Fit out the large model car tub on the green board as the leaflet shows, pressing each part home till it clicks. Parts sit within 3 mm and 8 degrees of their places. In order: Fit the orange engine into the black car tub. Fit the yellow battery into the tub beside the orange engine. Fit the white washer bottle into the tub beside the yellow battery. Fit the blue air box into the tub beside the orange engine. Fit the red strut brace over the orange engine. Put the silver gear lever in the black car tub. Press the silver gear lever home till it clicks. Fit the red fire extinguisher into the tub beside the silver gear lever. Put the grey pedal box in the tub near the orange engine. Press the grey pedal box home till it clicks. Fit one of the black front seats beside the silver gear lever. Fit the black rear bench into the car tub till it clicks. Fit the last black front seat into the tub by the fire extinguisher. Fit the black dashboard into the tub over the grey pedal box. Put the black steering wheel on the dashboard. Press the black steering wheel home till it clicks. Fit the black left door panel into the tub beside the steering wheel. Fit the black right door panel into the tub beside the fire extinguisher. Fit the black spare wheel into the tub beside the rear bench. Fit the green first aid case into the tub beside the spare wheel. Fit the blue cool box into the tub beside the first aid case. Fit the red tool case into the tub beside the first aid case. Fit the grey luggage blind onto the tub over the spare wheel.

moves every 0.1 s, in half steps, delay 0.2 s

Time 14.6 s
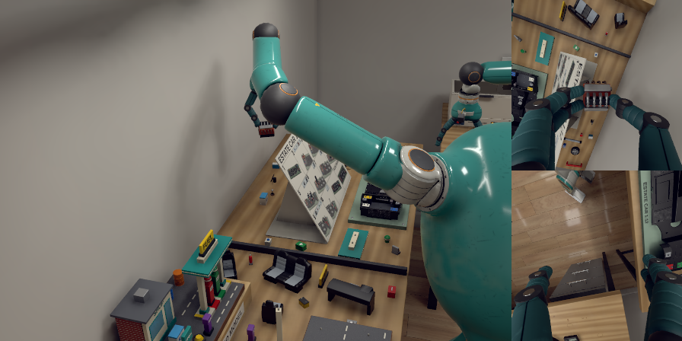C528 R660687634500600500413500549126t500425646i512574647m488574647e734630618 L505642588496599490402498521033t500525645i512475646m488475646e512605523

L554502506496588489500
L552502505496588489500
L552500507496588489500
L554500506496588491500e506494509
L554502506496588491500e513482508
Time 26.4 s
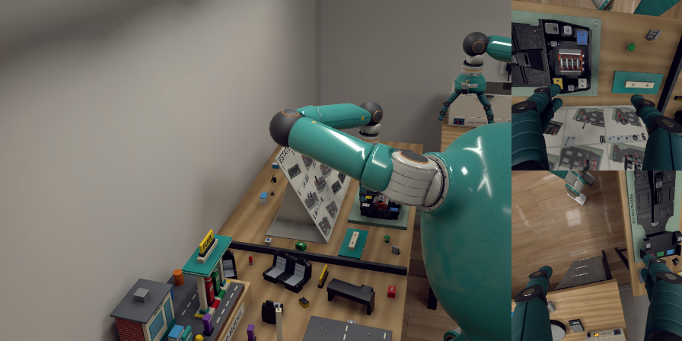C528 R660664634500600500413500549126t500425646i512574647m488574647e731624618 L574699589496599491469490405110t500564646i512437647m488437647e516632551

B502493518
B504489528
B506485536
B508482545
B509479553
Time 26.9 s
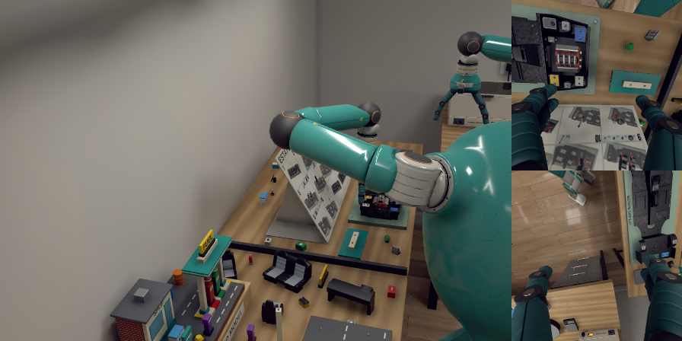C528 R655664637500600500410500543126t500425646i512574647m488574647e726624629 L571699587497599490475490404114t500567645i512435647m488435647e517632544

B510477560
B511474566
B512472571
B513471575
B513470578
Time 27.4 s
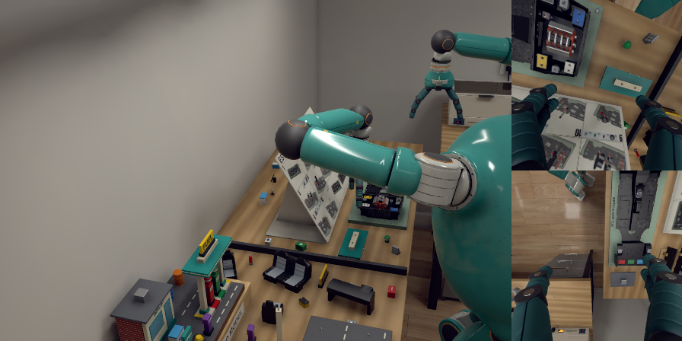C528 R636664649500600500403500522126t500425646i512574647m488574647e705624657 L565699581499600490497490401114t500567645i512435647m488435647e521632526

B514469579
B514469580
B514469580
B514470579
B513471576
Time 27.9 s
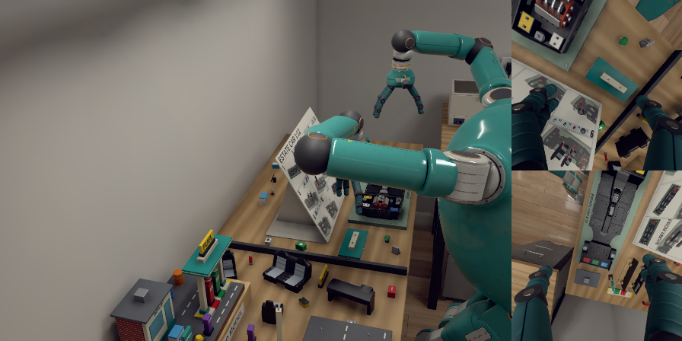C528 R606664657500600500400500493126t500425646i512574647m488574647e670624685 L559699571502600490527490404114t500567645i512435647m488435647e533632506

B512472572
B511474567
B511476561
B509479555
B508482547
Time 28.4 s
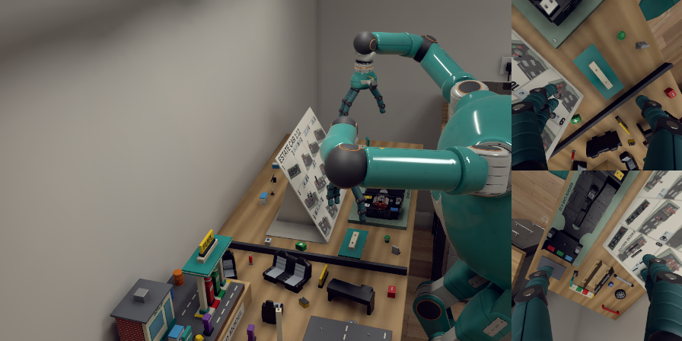C528 R578664656500600500406500466126t500425646i512574647m488574647e632624700 L556699560505599491552490415114t500567645i512435647m488435647e549632491

B506485539
B505488530
B503491521
B501495512
hold
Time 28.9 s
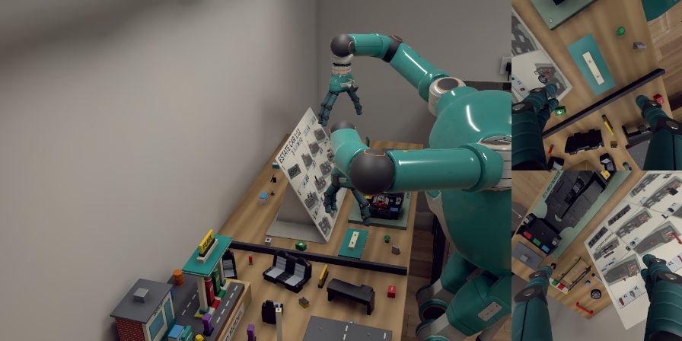C528 R563664652500600500413500452126t500425646i512574647m488574647e612624704 L555699554506599492564490424114t500567645i512435647m488435647e558632485

hold
hold
hold
hold
hold
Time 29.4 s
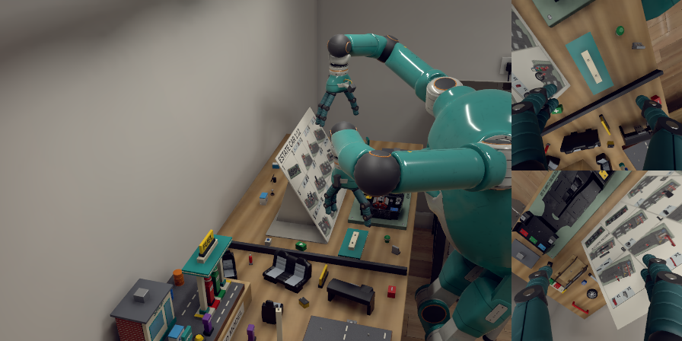C528 R562664651500600500413500450126t500425646i512574647m488574647e611624704 L556699553506599492565490425114t500567645i512435647m488435647e559632485

hold
hold
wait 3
L497500495500488502500t500494500i500504500m500504500
L494500489500474502500t500487500i500512500m500512500
L489502482497460504500
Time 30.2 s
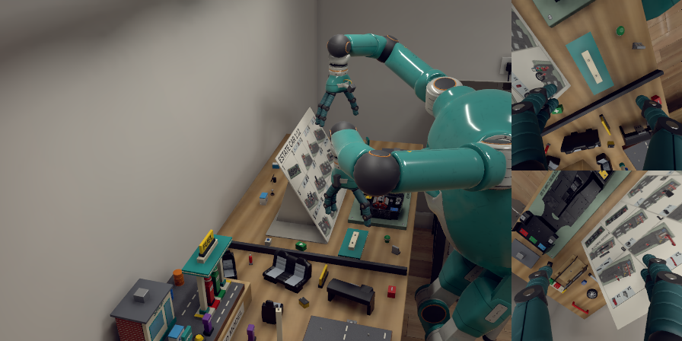C528 R562664651500600500413500450126t500425646i512574647m488574647e611624704 L555699553506600492568490427113t500566645i512436647m488436647e559631484

L486502477497446506500t500491500i500512500m500512500
L483502470497432506500t500495500i500512500m500512500
L480502466497424506500t500496500i500512497m500512497e518488471
L478502464497418508500t500495500i500512492m500512492
L476500463497414508500t500493500i500513486m500513486
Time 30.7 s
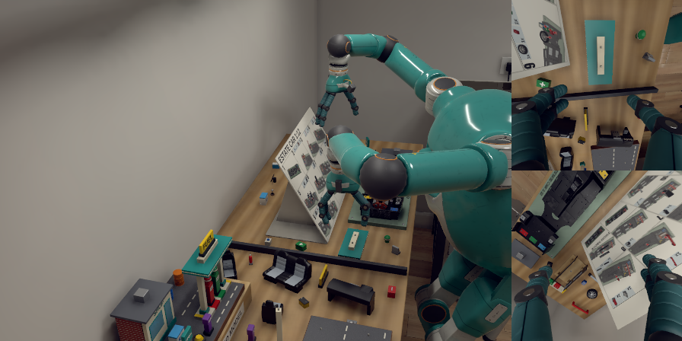C528 R562664651500600500413500450126t500425646i512574647m488574647e611624704 L551700546506600493596493473081t500552645i512454646m488454646e562630478

L478502464497414508500t500491497i500512487m500512487
L478502464497414508500t500491493i500510491m500511491
L478504464497414506500t500491490i500510496m500510496
L476504463497414506500t500488487e516492480
L478502464497414506500t500489490e518488479
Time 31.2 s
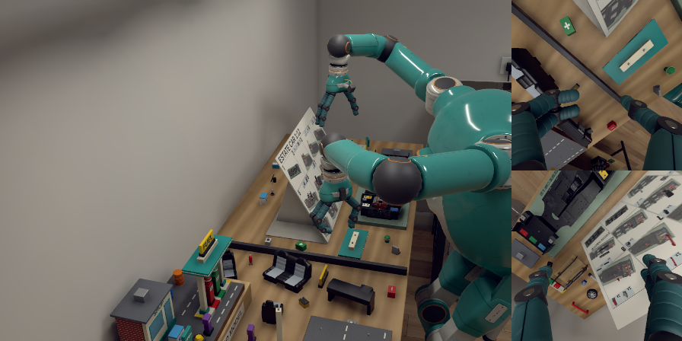C528 R562664651500600500413500450126t500425646i512574647m488574647e611624704 L545700536504600495586499552050t500540640i512472631m488473631e567630470

L478500464497414506500t500492494
L476500463497414506500t500494498
L478504464497414506500t500495500
L478502464499414506500t500505503i500502499m500502499
L478502464499414506500t500497500i500501500m500501500e518494481
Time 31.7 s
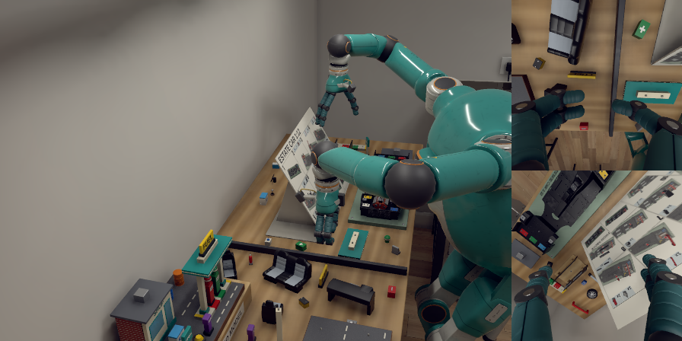C528 R562664651500600500413500450126t500425646i512574647m488574647e611624704 L539701526503600495521504598033t500527630i512477631m488477631e571628465

L478502464499414504500e515492486
L478502464499414504500i500499500m500499500
L476500463499414504500
L476504463497414504500
L478502464499414504500
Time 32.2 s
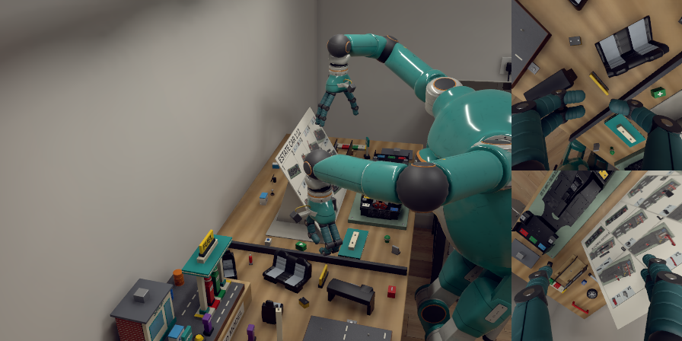C528 R562664651500600500413500450126t500425646i512574647m488574647e611624704 L532701516502600497443503582030t500524630i512477630m488477630e575628460

L478502464499414504500
L478502464499414504500e509492494
L478502464499414504500
L478502464501414504500
L478504464502414502500
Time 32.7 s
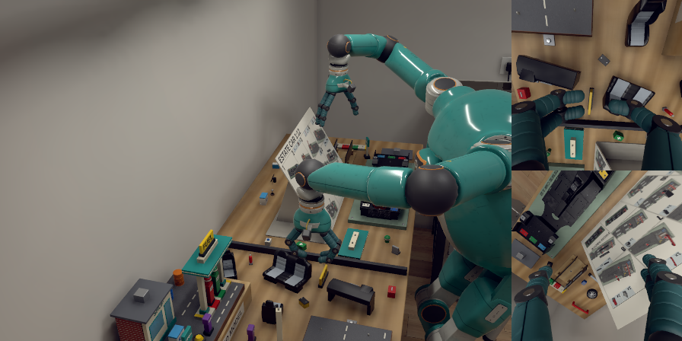C528 R562664651500600500413500450126t500425646i512574647m488574647e611624704 L526702506500600498401500515030t500524630i512477630m488477630e578627457

L478502465502416502500
L479504468500422502500
L484522475500440502500
L491538484500460500500
L496538491500478500500
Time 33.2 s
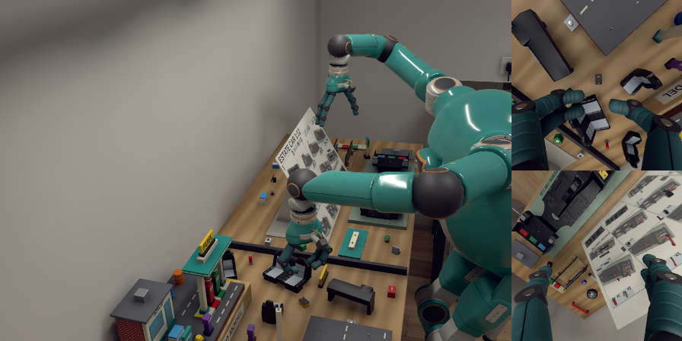C528 R562664651500600500413500450126t500425646i512574647m488574647e611624704 L521704497499600499416498445030t500524630i512477630m488477630e580628456

L498528498
L500518500
L500510500e500494502
Le500494502
hold
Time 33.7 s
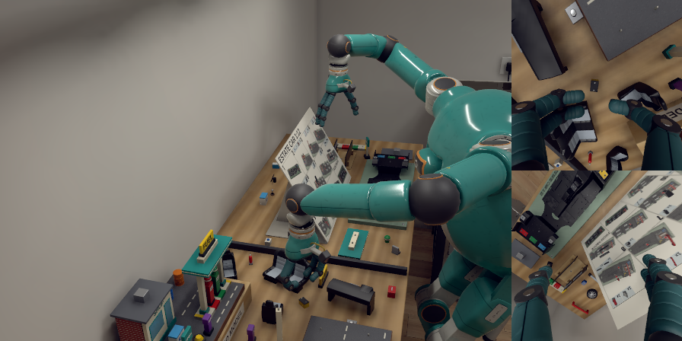C528 R562664651500600500413500450126t500425646i512574647m488574647e611624704 L520711496499600499422499437030t500524630i512477630m488477630e579630456

L500502500
hold
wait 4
L500500502
hold
hold
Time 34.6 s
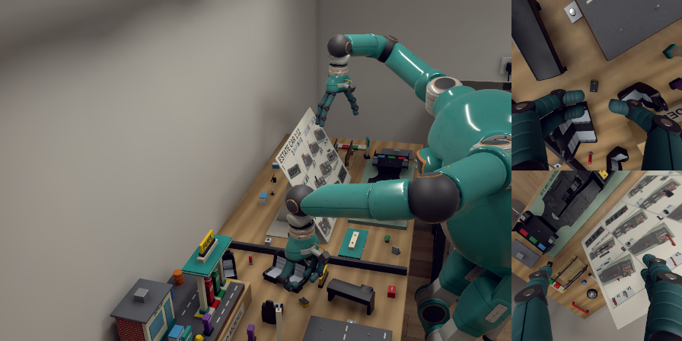C528 R562664651500600500413500450126t500425646i512574647m488574647e611624704 L520711496499600499422498438030t500524630i512477630m488477630e578630456

hold
L500484500
L498466500
L500458500
L500458500
L500466500
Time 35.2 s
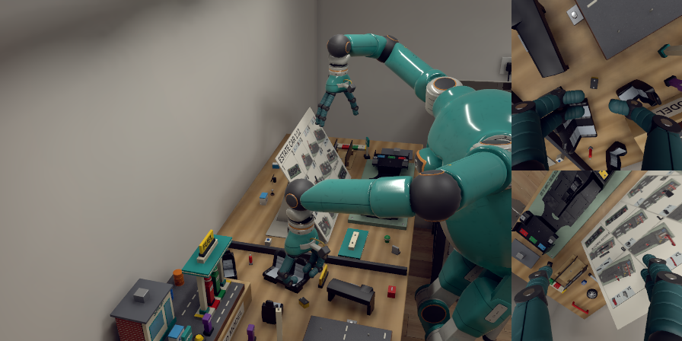C528 R562664651500600500413500450126t500425646i512574647m488574647e611624704 L520706496499600499422498438030t500524630i512477630m488477630e579628456

L500476500
L500488500
hold
hold
hold
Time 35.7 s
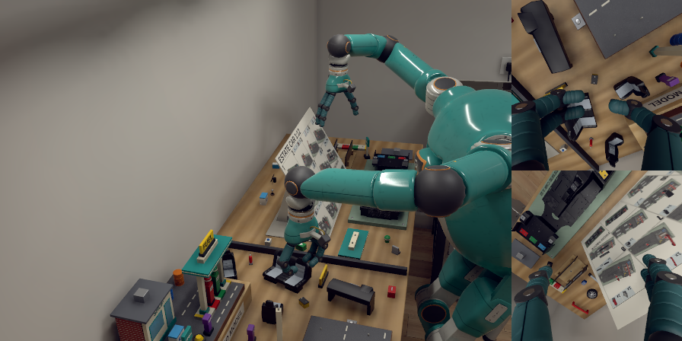C528 R562664651500600500413500450126t500425646i512574647m488574647e611624704 L520700496499600499422499438030t500524630i512477630m488477630e580627456

Lt500502502i500498503m500498503
Lt500511510i500488511m500488511
Lt500531517i500469517m500469517
Lt500541514i500461514m500461514
Lt500538506i500466506m500466506
Lt500523500
Lt500512498i500487498m500488498
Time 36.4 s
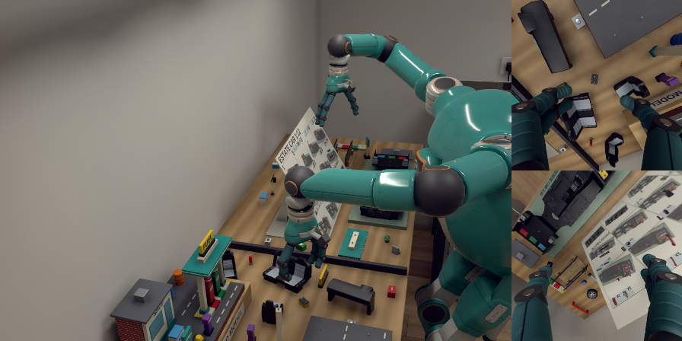C528 R562664651500600500413500450126t500425646i512574647m488574647e611624704 L520700496499600499422499438097t500557647i512443648m488443648e580627456

Li500493499m500493499
hold
hold
hold
hold
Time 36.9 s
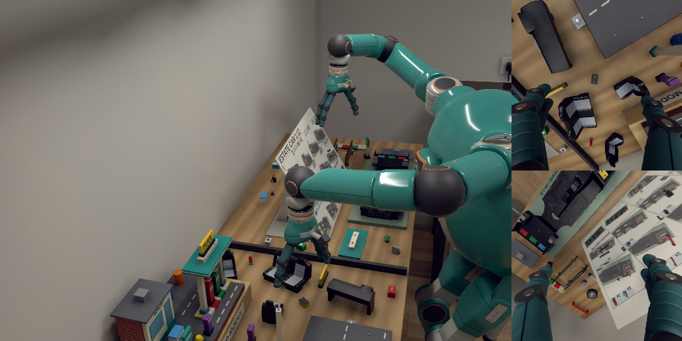C528 R562664651500600500413500450126t500425646i512574647m488574647e611624704 L520700496499600499422499438126t500575645i512426646m488426646e580627456

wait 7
Lt500491500i500509500m500509500
Lt500487500i500512500m500512500
Lt500488500i500512500m500511500
Lt500491500i500511500m500511500
Lt500493500i500511500m500511500
Lt500494500i500511500m500511500
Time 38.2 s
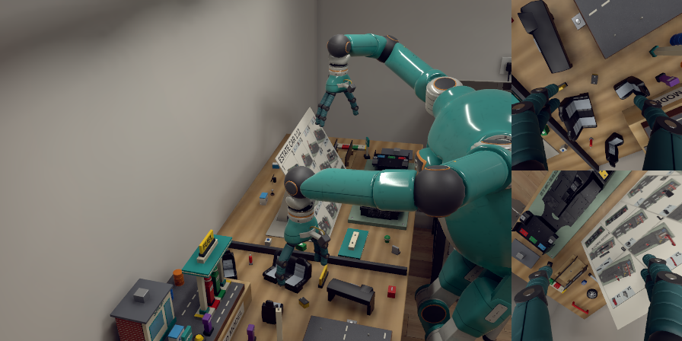C528 R562664651500600500413500450126t500425646i512574647m488574647e611624704 L520700496499600499422499438105t500562646i512440647m488439647e580627456

Lt500494500i500511500m500511500
Lt500494500i500511497m500511498
Lt500493500i500511493m500511494
Lt500492500i500512487m500512488
Lt500491498i500512487m500512486
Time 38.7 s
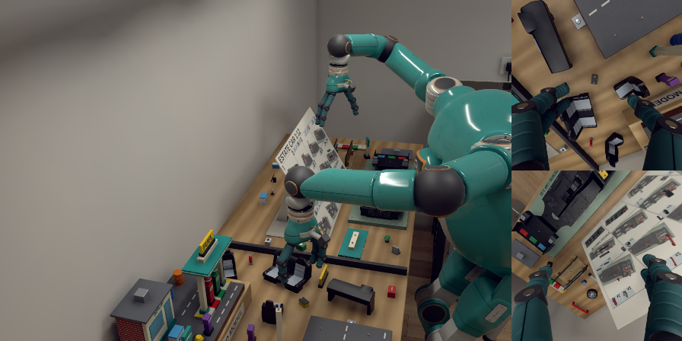C528 R562664651500600500413500450126t500425646i512574647m488574647e611624704 L520700496499600499422499438078t500552646i512458644m488457645e580627456

Lt500491494i500511490m500511489
Lt500491491i500511495m500510494
Lt500490488i500510498m500510498
Lt500489489i500506500
Lt500491492i500505500m500505500
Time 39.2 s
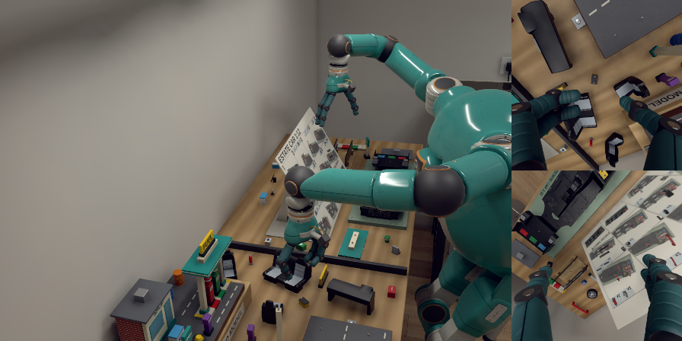C528 R562664651500600500413500450126t500425646i512574647m488574647e611624704 L520700496499600499422499438046t500538637i512475631m488474631e580627456

Lt500493496i500505500m500505500
Lt500494499i500504500
Lt500494500
Lt500493500
hold
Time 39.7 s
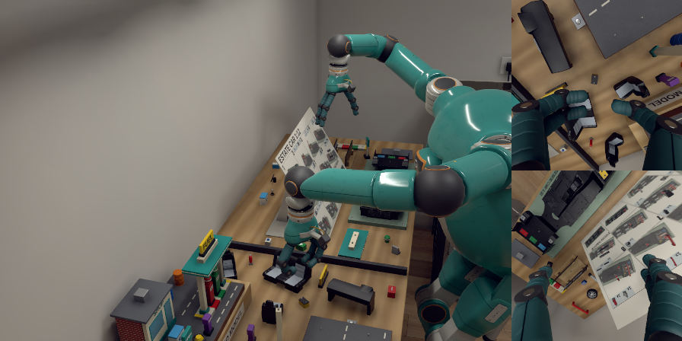C528 R562664651500600500413500450126t500425646i512574647m488574647e611624704 L520700496499600499422499438027t500526629i512481631m488481631e580627456

Lt500498500
Lt500498499i500503499m500503499
Lt500498500i500500499m500500501
Lt500497499i500502499m500502499
Lt500499500i500499500m500499500
Li500499501m500499500
hold
L500502500
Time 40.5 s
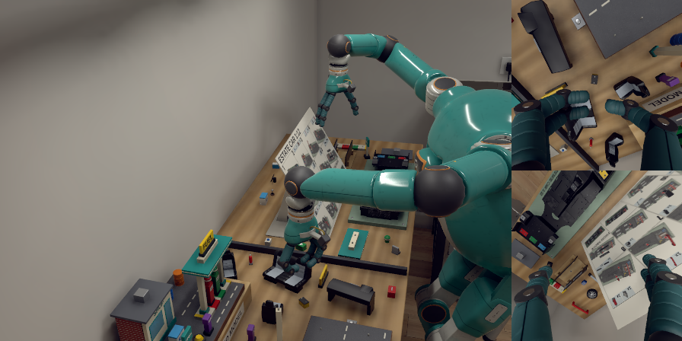C528 R562664651500600500413500450126t500425646i512574647m488574647e611624704 L520700496499600499422499438020t500519629i512482631m488482630e580627456

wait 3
L500502500
hold
L500502500500502500500
L500502500
L500504500
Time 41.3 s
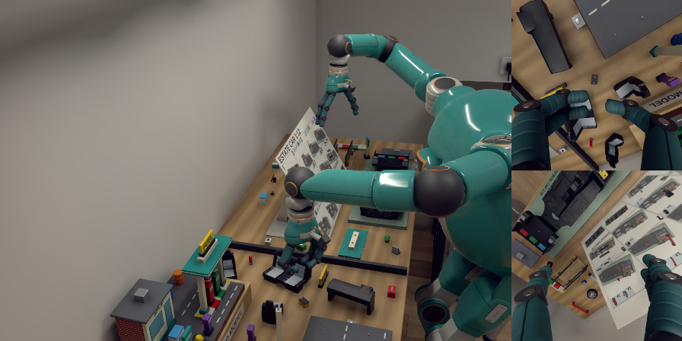C528 R562664651500600500413500450126t500425646i512574647m488574647e611624704 L520701496499600499422499438020t500519629i512482631m488482630e580627456

hold
L500504500
L500504500500502500500
L500504500
L500504500
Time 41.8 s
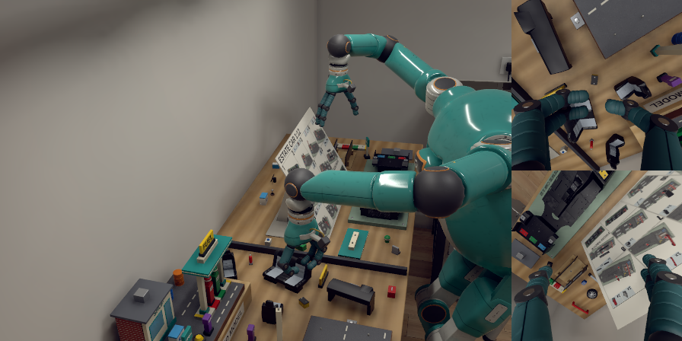C528 R562664651500600500413500450126t500425646i512574647m488574647e611624704 L520702496499600499421499439020t500519629i512482631m488482630e580627456

L500504500500502500500
L500504500
L500504500
L500506500500502500500
L502506500
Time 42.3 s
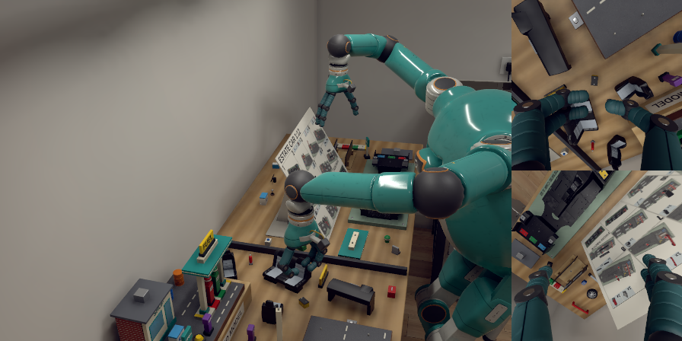C528 R562664651500600500413500450126t500425646i512574647m488574647e611624704 L520703496499600499420499440020t500519629i512482631m488482630e580628456

L502506500500502500500
L500506500500502500500
L500506500500502500500
L500508500500502500500
L500508500502504500500
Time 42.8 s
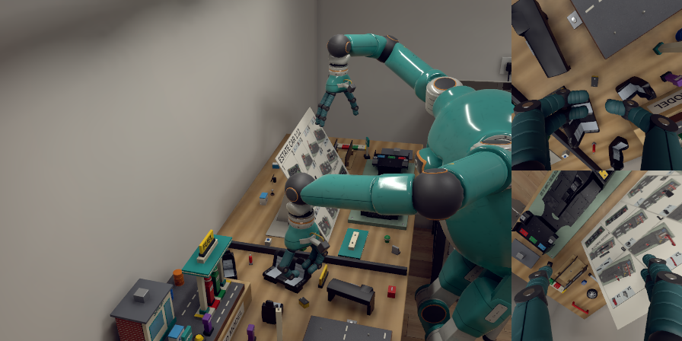C528 R562664651500600500413500450126t500425646i512574647m488574647e611624704 L520704496499600499419499441020t500519629i512482631m488482630e580628456

L500508502
L500508502500502500500
L502510500500504500500
L502510500500504500500
L500506500
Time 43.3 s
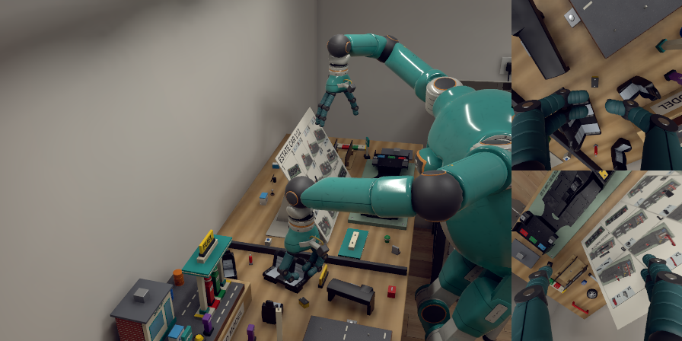C528 R562664651500600500413500450126t500425646i512574647m488574647e611624704 L520707497499600500417499444020t500519629i512482631m488482630e579629456

hold
hold
hold
L500516500
L500532500
L500542500
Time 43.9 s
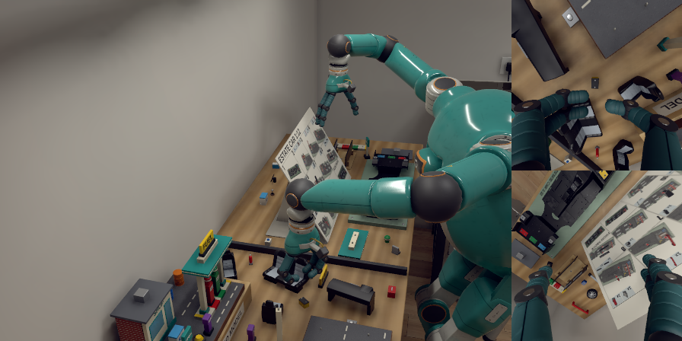C528 R562664651500600500413500450126t500425646i512574647m488574647e611624704 L520709497499600499417499444020t500519629i512482631m488482630e579630456

L498540498e491508506
L500532500e493506505
L500520500
L502512500
L500506500
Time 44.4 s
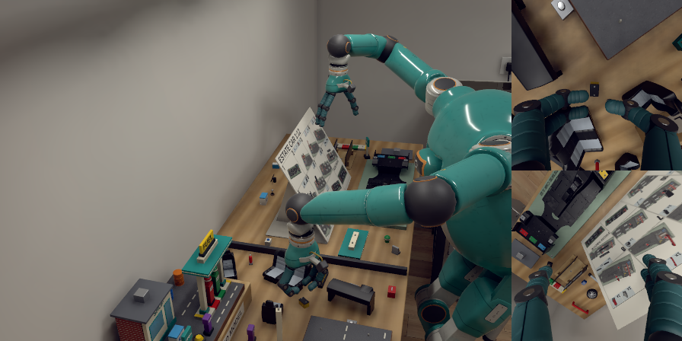C528 R562664651500600500413500450126t500425646i512574647m488574647e611625704 L520718497499600499417499445020t500519629i512482631m488482630e577633457

hold
hold
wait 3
L502516498
L504532499
L504534499
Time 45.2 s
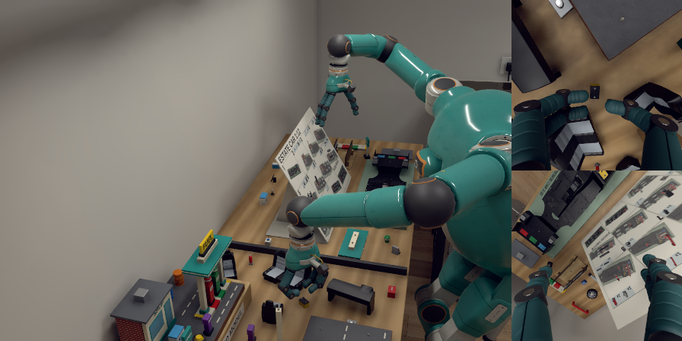C528 R562664651500600500413500450126t500425646i512574647m488574647e611625704 L520720496499600499417499444020t500519629i512482631m488482630e577634457

L502526500
L500516500
L500510500
hold
hold
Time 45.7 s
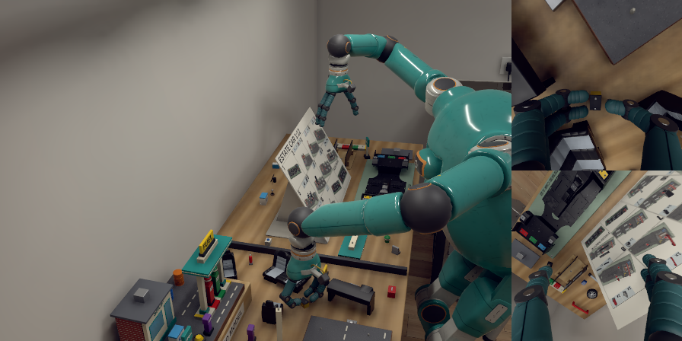C528 R562664651500600500413500450126t500425646i512574647m488574647e611625704 L521726496499600499417499444020t500519629i512482631m488482630e576637457

Lt500496501i500504500m500504500
Lt500495501i500505500m500505500
Li500505500
Lt500496500i500505500m500505500
Lt500499500i500505500m500505500
Lt500500498i500501499m500501499
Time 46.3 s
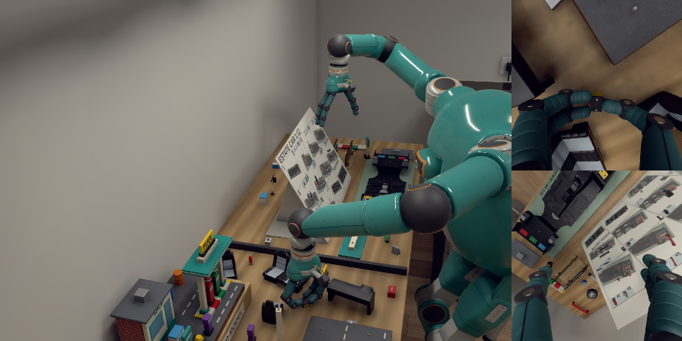C528 R562664651500600500413500450126t500425646i512574647m488574647e611625704 L521727496499600499417499445012t500515630i512486631m488486631e576637457

Lt500498497i500502498m500502498
Lt500496497i500503498m500502498
Lt500496499m500502500
hold
Lm500502500
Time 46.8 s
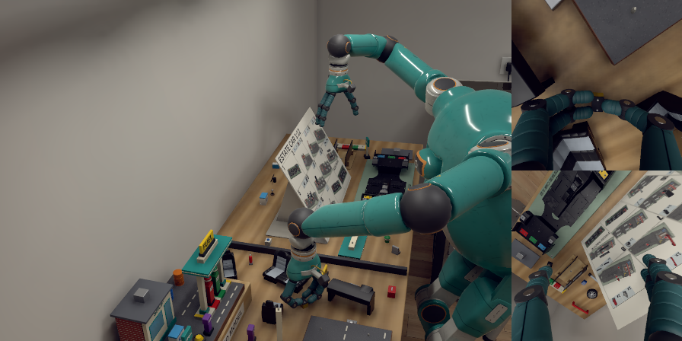C528 R562664651500600500413500450126t500425646i512574647m488574647e611625704 L521727496499600499417499445010t500515629i512488630m488488630e576637457

hold
hold
L500488500
L500470500
L500446500
L501428504500504500500
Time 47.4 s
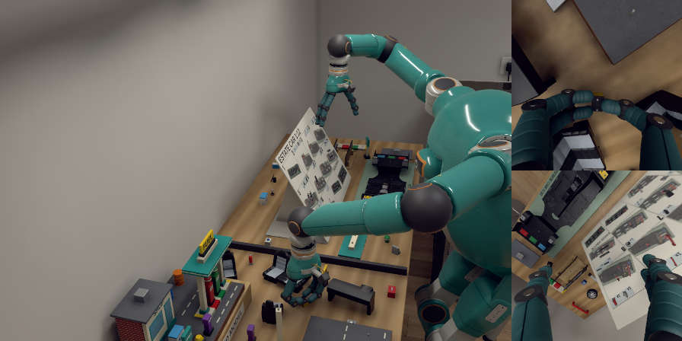C528 R562664651500600500413500450126t500425646i512574647m488574647e611625704 L521723496499600499417499445009t500514630i512488631m488488631e577636457

L512418523500516500500
L526418549500532500500
L541444579498552498500e494472513
L552474603498566498500e477482526
L557492612500572498500e467490535
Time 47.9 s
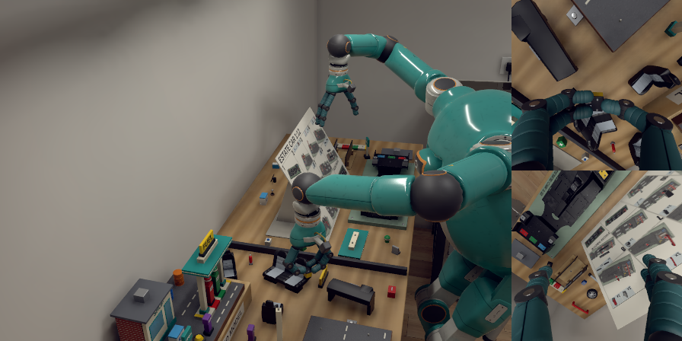C528 R562664651500600500413500450126t500425646i512574647m488574647e611624704 L526704506499600499406499466009t500514630i512488631m488488631e579628457

L559496612500574500500e462494542
L559496612500576500500e456498551
L559494614502576498500e452500562
L557496612502574498500e453498571
L557496610500574500500
